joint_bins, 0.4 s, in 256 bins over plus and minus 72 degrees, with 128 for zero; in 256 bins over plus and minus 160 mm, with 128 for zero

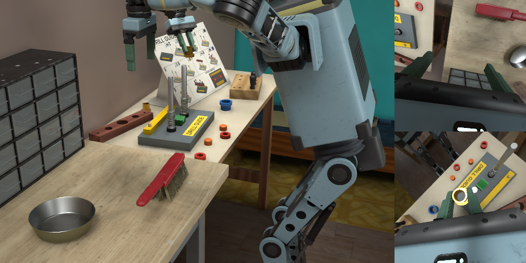R joints 129 26 -112 75 145 -90 75, 484 -113 298, -48 33 -81, 56 83 0, 27. L joints 8 122 23 101 122 -91 22, 408 438 405, 0 0 -100, 0 100 0, 110. Torso joints 456. Base. Camera -208 1658 786, 32 -86 -40, -94 -35 0

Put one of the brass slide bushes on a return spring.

124 127 132 130 126 141 145 57 128 128 128 128 128 128 128 255 128 128 128 128
